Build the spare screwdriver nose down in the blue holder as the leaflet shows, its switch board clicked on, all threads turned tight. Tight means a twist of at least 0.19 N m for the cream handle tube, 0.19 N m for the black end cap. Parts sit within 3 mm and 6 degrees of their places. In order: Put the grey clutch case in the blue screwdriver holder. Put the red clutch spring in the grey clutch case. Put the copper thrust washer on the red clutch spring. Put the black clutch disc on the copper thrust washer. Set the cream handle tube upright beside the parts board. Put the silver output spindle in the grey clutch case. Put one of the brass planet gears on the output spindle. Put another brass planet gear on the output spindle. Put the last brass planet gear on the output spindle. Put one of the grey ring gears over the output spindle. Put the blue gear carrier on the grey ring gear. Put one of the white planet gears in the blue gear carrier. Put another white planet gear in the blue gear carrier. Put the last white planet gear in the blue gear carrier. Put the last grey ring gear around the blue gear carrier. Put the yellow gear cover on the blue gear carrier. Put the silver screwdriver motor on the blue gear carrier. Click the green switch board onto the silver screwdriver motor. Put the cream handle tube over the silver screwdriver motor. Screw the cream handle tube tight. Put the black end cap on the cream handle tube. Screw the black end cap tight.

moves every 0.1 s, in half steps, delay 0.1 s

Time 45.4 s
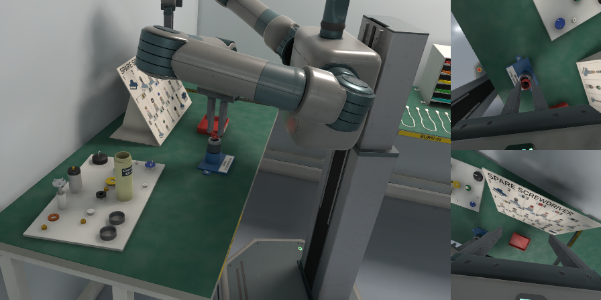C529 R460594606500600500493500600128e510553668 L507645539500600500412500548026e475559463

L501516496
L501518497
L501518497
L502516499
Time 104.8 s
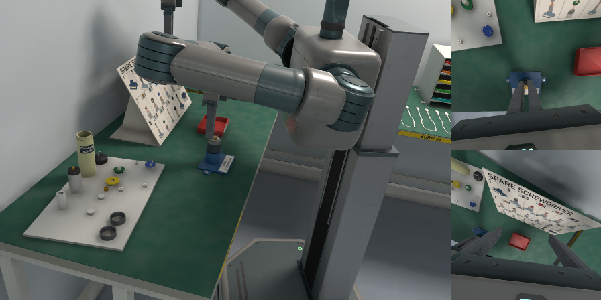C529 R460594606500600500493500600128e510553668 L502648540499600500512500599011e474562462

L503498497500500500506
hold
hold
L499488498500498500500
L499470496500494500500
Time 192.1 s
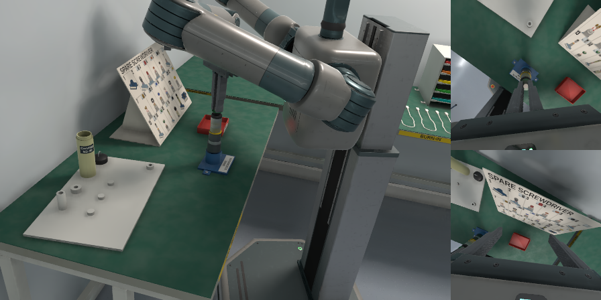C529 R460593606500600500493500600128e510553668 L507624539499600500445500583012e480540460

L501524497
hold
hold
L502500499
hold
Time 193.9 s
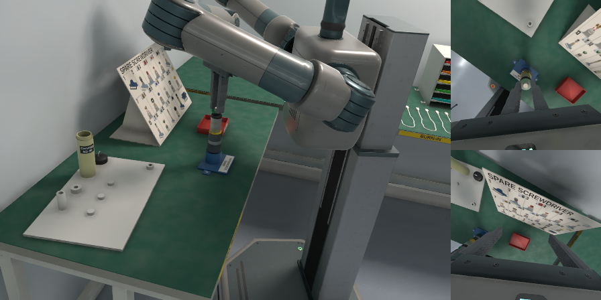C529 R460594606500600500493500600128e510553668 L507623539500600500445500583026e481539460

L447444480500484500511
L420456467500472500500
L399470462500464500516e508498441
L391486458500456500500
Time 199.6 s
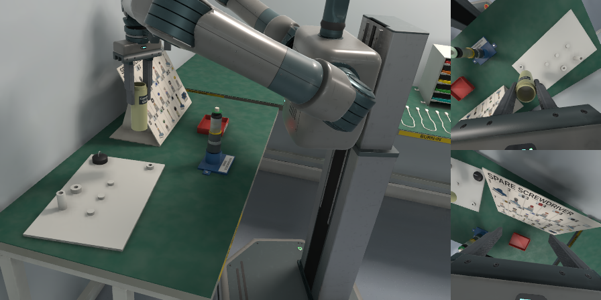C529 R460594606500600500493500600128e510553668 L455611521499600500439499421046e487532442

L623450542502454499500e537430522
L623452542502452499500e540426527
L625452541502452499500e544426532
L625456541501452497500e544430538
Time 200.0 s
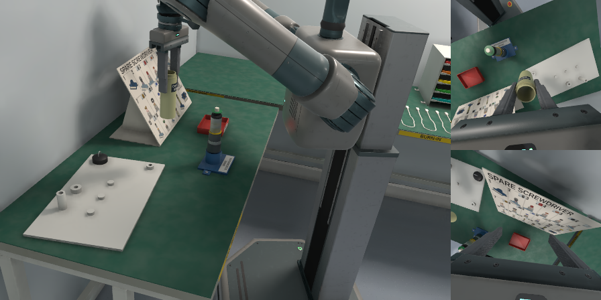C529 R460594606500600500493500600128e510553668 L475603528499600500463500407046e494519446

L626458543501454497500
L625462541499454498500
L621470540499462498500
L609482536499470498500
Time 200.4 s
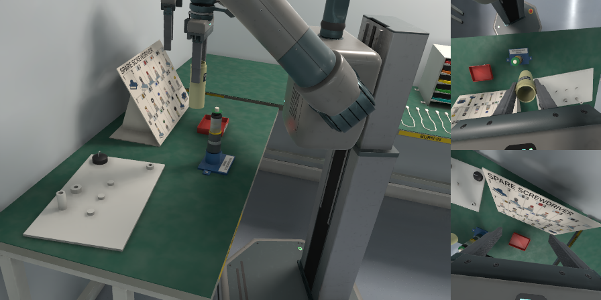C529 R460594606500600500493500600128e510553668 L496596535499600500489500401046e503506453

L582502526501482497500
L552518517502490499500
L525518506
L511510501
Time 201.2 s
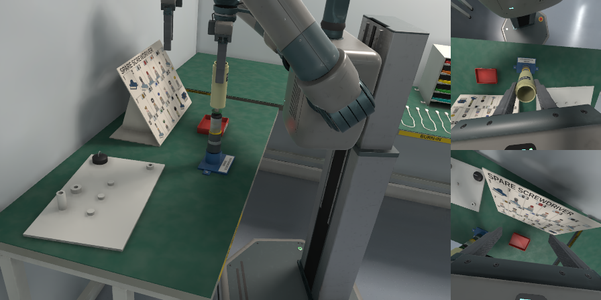C529 R460594606500600500493500600128e510553668 L507598539500600500497500400046e506503458

L501510497
L499528498
L499552498
L500570500
L502578499
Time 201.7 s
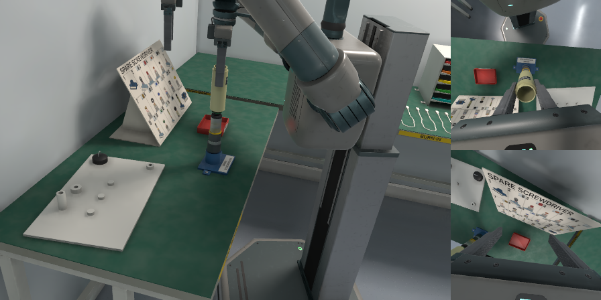C529 R460594606500600500493500600128e510553668 L506604539500600500497500400046e504505460

L504578499
L503564497
L503548497
L501528497e492508515
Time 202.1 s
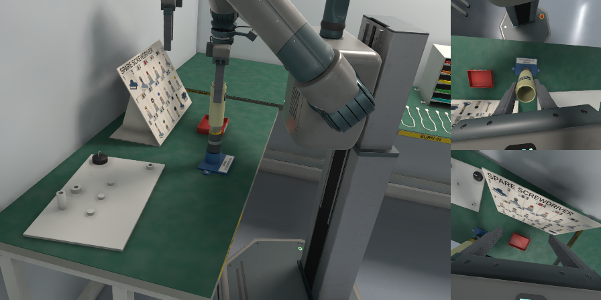C529 R460594606500600500493500600128e510553668 L507617539500600500497500400046e500509465

hold
hold
hold
hold
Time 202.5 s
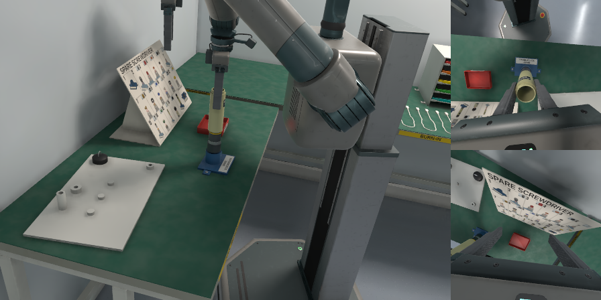C529 R460594606500600500493500600128e510553668 L506619539500600500497500400046e500509466

L504502499
L504506499
L504510499
L502510499
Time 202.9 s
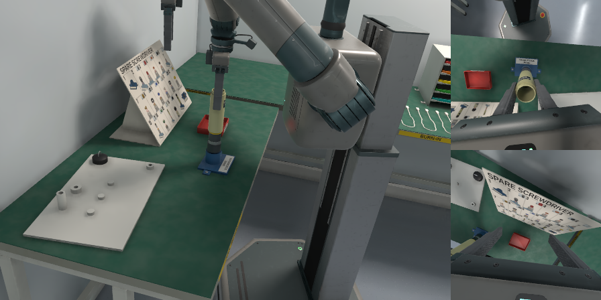C529 R460594606500600500493500600128e510553668 L507621539500600500497500400046e500509466

L501510497
L501512497
L501512497
L502512499
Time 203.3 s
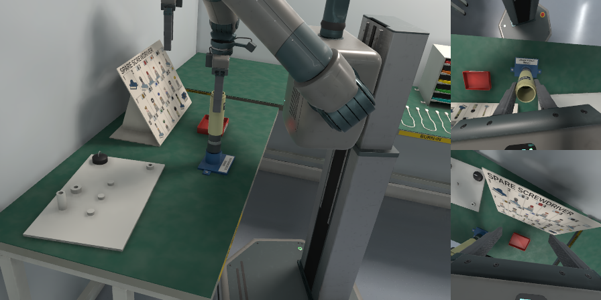C529 R460594606500600500493500600128e510553668 L507623539500600500497500400046e499510467

L502512499
L502512499
L502512499
L501510497
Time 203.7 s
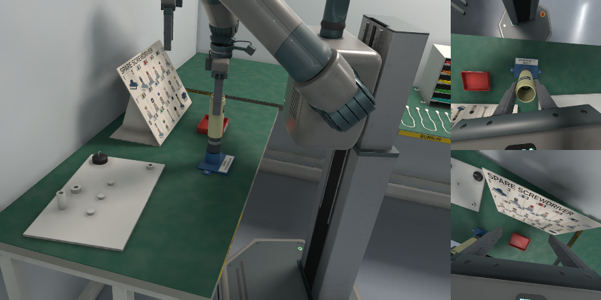C529 R460594606500600500493500600128e510553668 L506625539500600500497500400046e498511468

L501510497
L503512497
L504512499
L504512499
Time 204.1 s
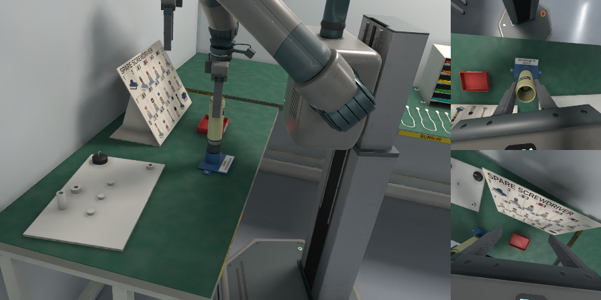C529 R460594606500600500493500600128e510553668 L507627539500600500497500400046e497512469

L502512499
L501512497
L501510497
hold
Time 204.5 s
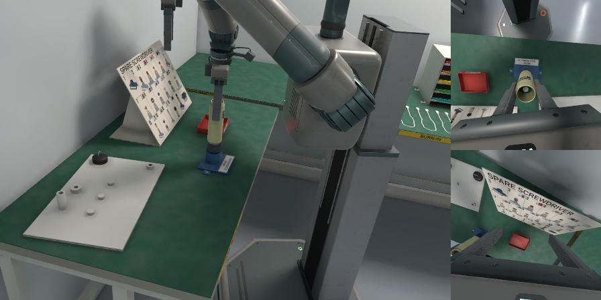C529 R460594606500600500493500600128e510553668 L506630539500600500497500400046e497513470

L501498497
hold
hold
hold
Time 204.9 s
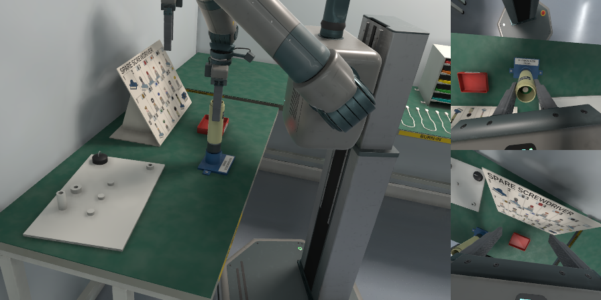C529 R460594606500600500493500600128e510553668 L506630539500600500497500400046e497513470

hold
hold
L502500499501546502500
L502500499501590502500
L502500499501626502500
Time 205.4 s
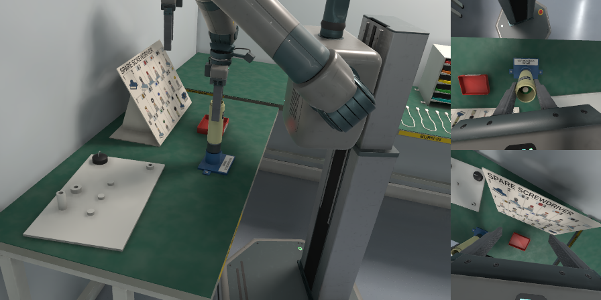C529 R460594606500600500493500600128e510553668 L507630539499600500476500403046e495515469

L500500500500636500500
L500500500500638500500e458562476
L500500500500638500500
L502500499503640501500e468556481
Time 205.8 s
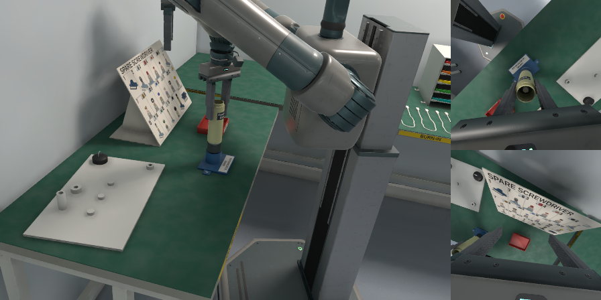C529 R460594606500600500493500600128e510553668 L507630539500600500414500449046e488525465

L502500499503640501500
L502500499503640501500
L500500500500640500500
L500500500500638500500e475554489
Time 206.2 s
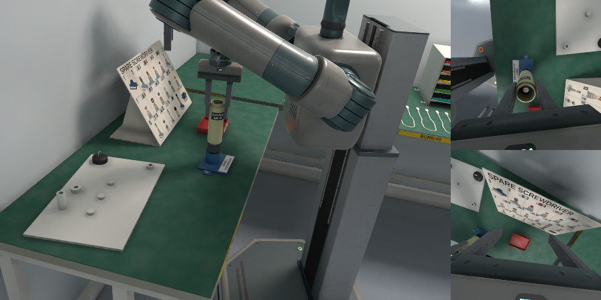C529 R460594606500600500493500600128e510553668 L507630539500600500404500528046e483535462

L500500500500638500500
L502500499503640501500e482546491
L502500499503640501500
L502500499503640501500
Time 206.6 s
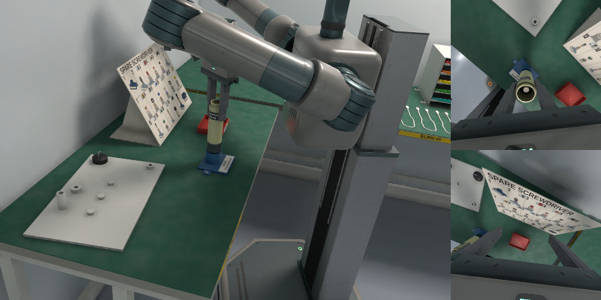C529 R460594606500600500493500600128e510553668 L507630539501600500455500589046e479542461

L502500499501640502500e484546497
L502500499501640502500
L502500499501640502500e489538497
L502500499500640500500
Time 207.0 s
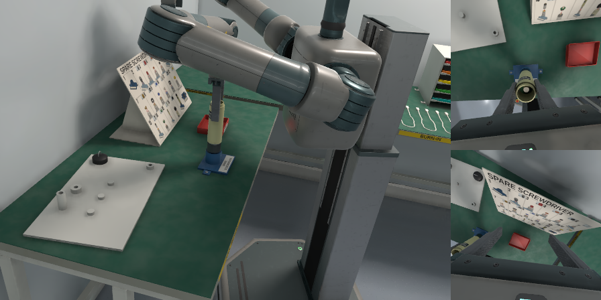C529 R460594606500600500493500600128e510553668 L507630539500600500534500594046e477550461

L502500499500638500500
L502500499500638500500e489538499
L501500497501632502500
L502500499501594502500
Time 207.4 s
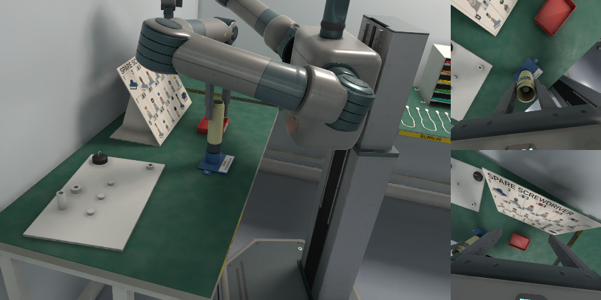C529 R460594606500600500493500600128e510553668 L507630539500600499591500541046e475556461

L502500499501552502500
hold
hold
hold
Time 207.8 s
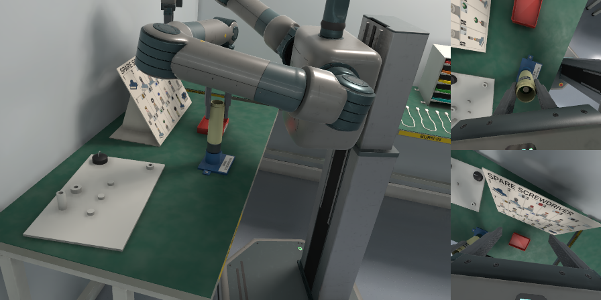C529 R460594606500600500493500600128e510553668 L507630539500600499598500519046e475558461

hold
L501500497502500499510
L501500497502500499509
hold
hold
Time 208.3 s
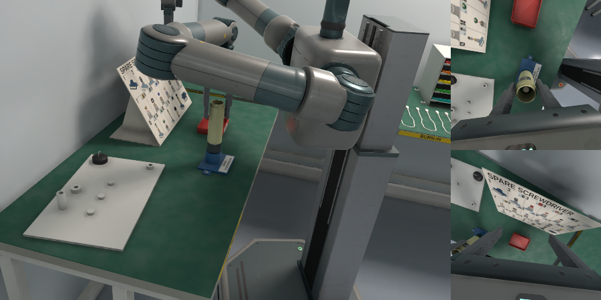C529 R460594606500600500493500600128e510553668 L507630539501600500598499519055e475558460

L502498499501474502500
L502498499501432502500e504480501
L502498499501392502500
L502498499500370500500
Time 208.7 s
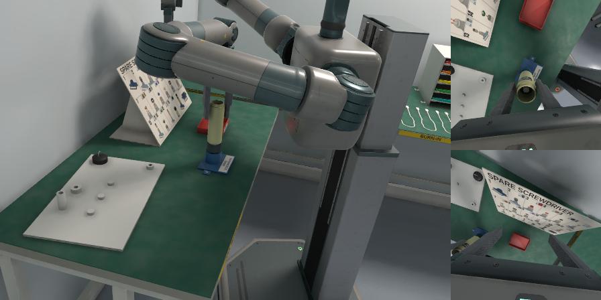C529 R460594606500600500493500600128e510553668 L506630539500600500588500548055e476555461

L503500497500364500500e508468499
L502498499502362499500
L501498497502362499500e512460498
L504498499502360499500
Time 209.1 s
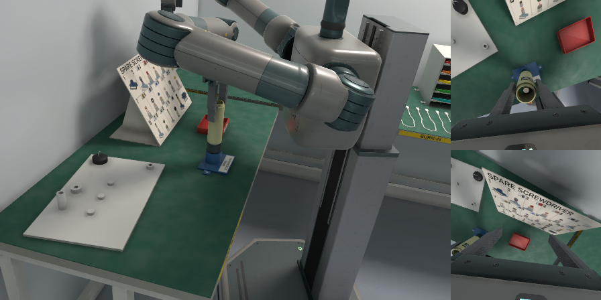C529 R460594606500600500493500600128e510553668 L506630539500600500527500596055e477549461

L504498499500360500500
L504498499500362500500e514460504
L502498499500362500500
L501498497502362499500
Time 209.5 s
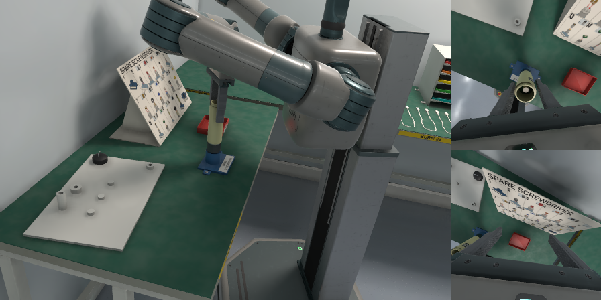C529 R460594606500600500493500600128e510553668 L507630539500600500448500585055e480542462

L501498497502360499500e518458503
L501498497502360499500
L502498499500362500500
L504498499500362500500e523454511
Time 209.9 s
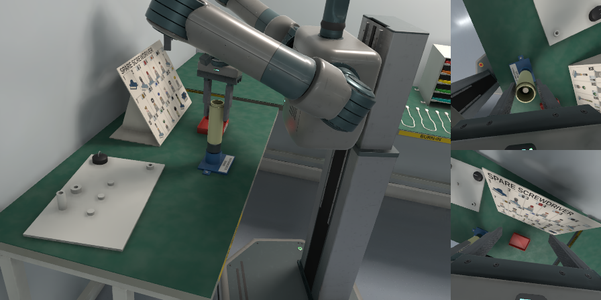C529 R460594606500600500493500600128e510553668 L506630539500600500402500521055e483534462

L502498499500362500500
L501498497500360500500
L501498497500362500500e528448516
L503498497500362500500
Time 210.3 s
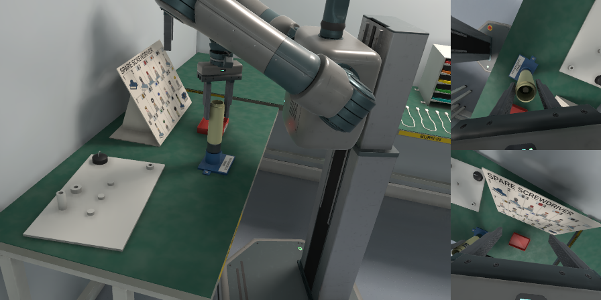C529 R460594606500600500493500600128e510553668 L506630539500600500418500443055e487526465

L504498499501362502500
L504498499500360500500
L502498499500386500500
L501498497500428500500
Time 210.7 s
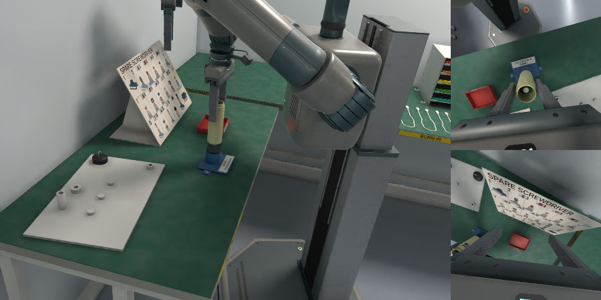C529 R460594606500600500493500600128e510553668 L507630539500600500482500402055e494517469

hold
hold
hold
hold
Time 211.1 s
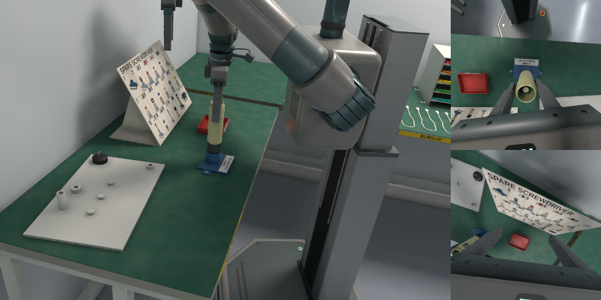C529 R460594606500600500493500600128e510553668 L506630539500600500496500400055e495515469

L502498499500500500483
hold
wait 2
L502498499501508502500e500502500
L502500499501548502490e486518490
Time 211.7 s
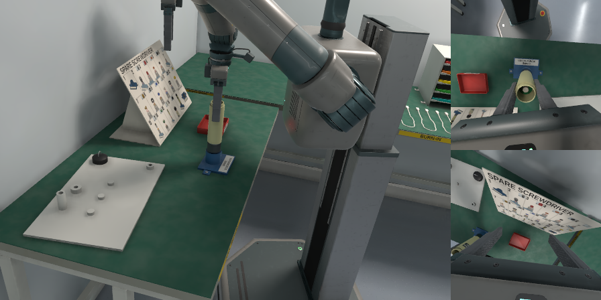C529 R460594606500600500493500600128e510553668 L506630539500600500496500400046e495515470

L502500499503594501500
L501500497502628499500
L501500497502642499500e458562474
L501500497502644499500
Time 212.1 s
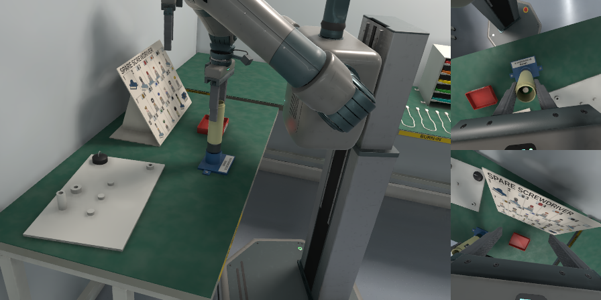C529 R460594606500600500493500600128e510553668 L507630539500600500446500416046e489523466

L502498499500646500500
L502498499501646502500
L502498499501646502500e472556486
L501498497502646499500
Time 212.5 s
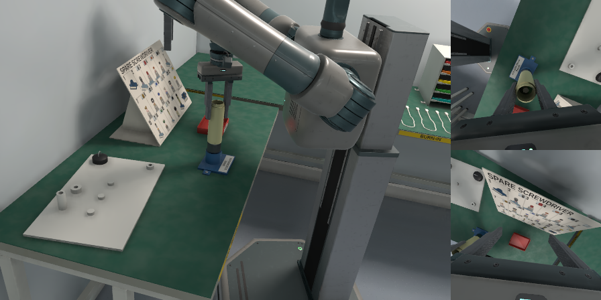C529 R460594606500600500493500600128e510553668 L507630539500600499401500485046e484532463

L501498497502644499500
L502498499501646502500e478550490
L502498499501646502500
L502498499501646502500e484544495
